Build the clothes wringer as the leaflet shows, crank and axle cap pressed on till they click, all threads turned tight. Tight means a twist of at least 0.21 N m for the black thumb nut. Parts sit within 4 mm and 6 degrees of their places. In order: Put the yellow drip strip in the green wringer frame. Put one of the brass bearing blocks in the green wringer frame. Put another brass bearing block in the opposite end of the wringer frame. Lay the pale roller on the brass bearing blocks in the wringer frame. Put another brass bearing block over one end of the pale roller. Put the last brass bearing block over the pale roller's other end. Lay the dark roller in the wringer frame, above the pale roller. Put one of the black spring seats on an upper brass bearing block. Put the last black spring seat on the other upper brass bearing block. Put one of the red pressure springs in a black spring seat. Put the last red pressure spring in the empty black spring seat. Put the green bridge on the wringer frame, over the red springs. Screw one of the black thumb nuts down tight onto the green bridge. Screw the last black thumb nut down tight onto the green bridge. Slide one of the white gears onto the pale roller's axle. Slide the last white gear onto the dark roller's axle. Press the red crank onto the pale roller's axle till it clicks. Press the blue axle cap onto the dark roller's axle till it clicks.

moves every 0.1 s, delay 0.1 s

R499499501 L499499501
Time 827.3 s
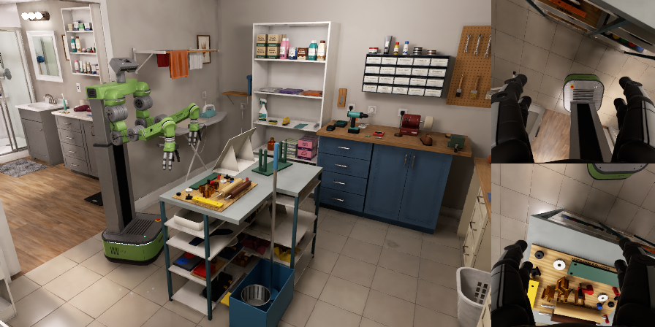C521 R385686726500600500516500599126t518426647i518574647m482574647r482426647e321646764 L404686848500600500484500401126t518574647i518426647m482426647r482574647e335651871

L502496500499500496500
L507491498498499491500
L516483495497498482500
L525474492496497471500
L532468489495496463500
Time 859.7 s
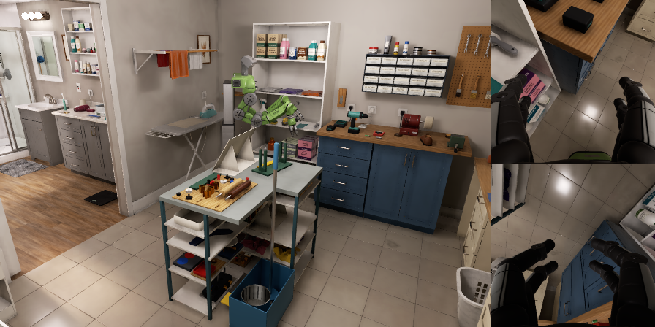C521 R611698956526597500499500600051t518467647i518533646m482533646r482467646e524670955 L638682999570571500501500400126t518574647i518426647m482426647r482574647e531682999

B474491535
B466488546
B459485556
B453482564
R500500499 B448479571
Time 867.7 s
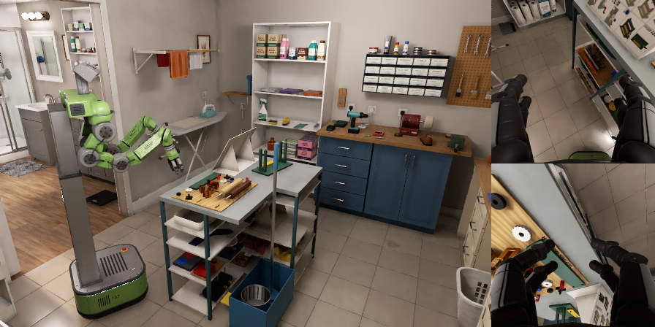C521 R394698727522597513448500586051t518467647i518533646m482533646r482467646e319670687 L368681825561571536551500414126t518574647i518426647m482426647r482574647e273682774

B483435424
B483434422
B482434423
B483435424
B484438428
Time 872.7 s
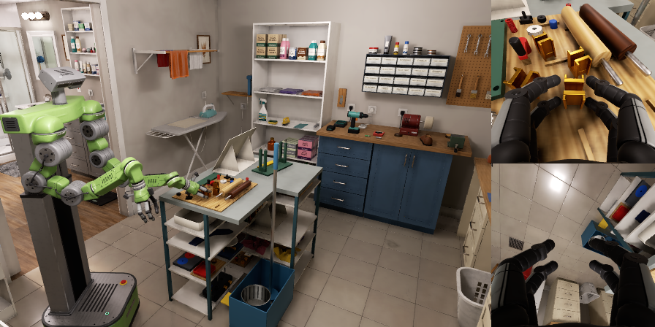C521 R390698586526597499502500600051t518467647i518533646m482533646r482467646e303670587 L442718689564556552563500423035t518525647i518474646m482474646r482526646e328687676

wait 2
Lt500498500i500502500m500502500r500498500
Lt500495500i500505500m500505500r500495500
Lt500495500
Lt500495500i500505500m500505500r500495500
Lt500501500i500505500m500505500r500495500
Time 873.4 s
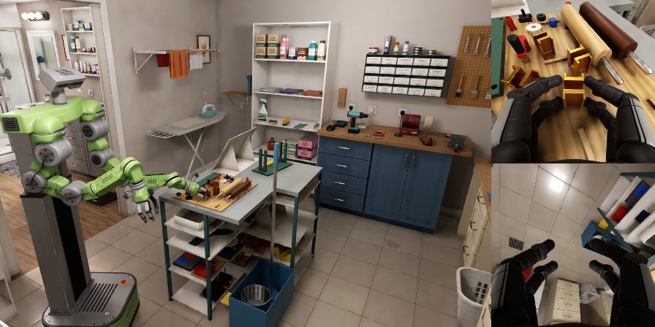C521 R390698586526597499502500600051t518467647i518533646m482533646r482467646e303670587 L442718689564556552563500422027t518521647i518478647m482478647r482522647e327688676

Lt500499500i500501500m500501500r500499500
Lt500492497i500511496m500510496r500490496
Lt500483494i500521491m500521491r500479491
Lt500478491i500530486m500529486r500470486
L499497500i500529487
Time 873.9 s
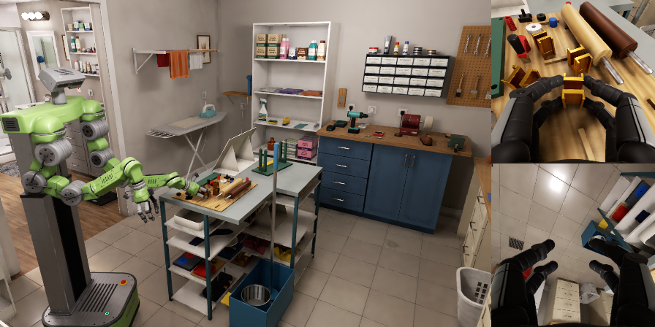C521 R390698586526597499502500600051t518467647i518533646m482533646r482467646e303670587 L442718689564556552563500423023t518520646i518480646m482480646r482520646e327688676

L499495500t500482492i500526489m500525489r500475489
L500487500t500486495i500520492m500520493r500481493
L499479500t500484494i500523491m500523491r500478491
L499470500t500482492i500526488m500526489r500475489
L499465500t500480491i500529487m500528487r500472487
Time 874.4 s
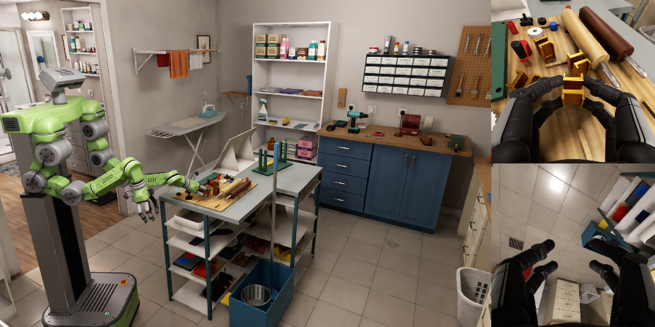C521 R390698586526597499502500600051t518467647i518533646m482533646r482467646e303670587 L442713689564556552563500422023t518519646i518480646m482480646r482519646e328686676

L499467501
L499475501
L499487500
hold
L499498500
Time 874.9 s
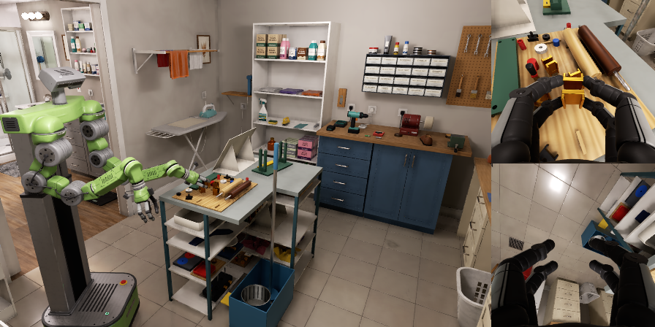C521 R390698586526597499502500600051t518467647i518533646m482533646r482467646e303670587 L442701689564556552563500422023t518519646i518480646m482480646r482519646e329684676

hold
hold
hold
hold
L498499500
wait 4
B503499500
B506497500
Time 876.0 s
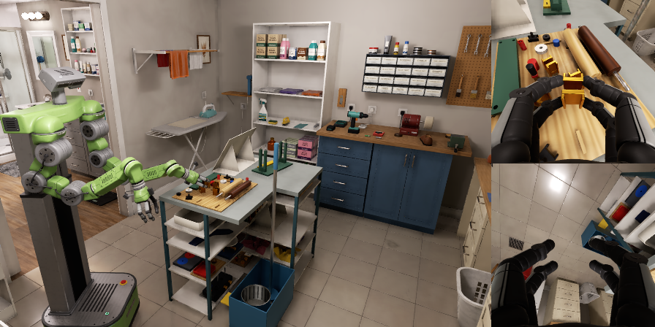C521 R390698586526597499502500600051t518467647i518533646m482533646r482467646e304670587 L442701689564556552563500422023t518519646i518480646m482480646r482519646e330684676

B510495500
B513493500
B517492500
B521490500
B524489500
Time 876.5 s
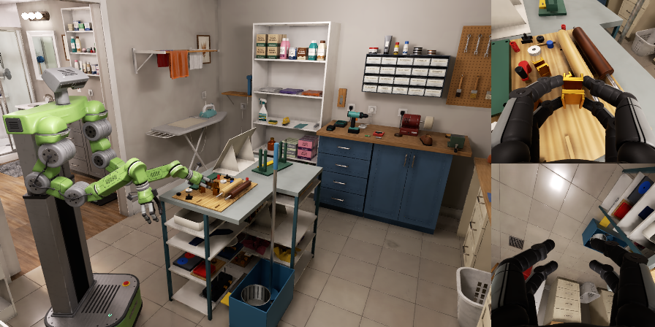C521 R397698582526597499502500600051t518467647i518533646m482533646r482467646e311670583 L450701685564556552563500422023t518519646i518480646m482480646r482519646e337684672

B527487500
B530486499
B533484499
B536483500
B539481500
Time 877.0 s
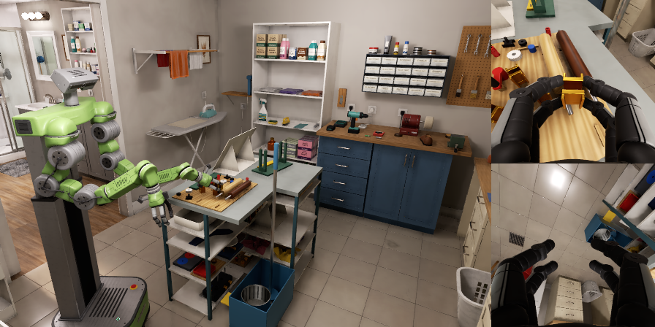C521 R413698574526597499502500600051t518467647i518533646m482533646r482467646e327670575 L465701677564556552563500422023t518519646i518480646m482480646r482519646e353684664

B542480500
B545479500
B548478500
B550477499
B552475499
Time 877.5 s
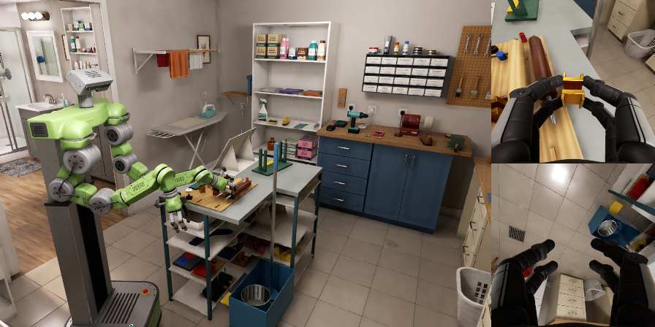C521 R434698564526597499502500600051t518467647i518533646m482533646r482467646e345670567 L486701667564556552563500422023t518519646i518480646m482480646r482519646e371684655

B554474500
B556473500
B557473500
B559472499
B561471499
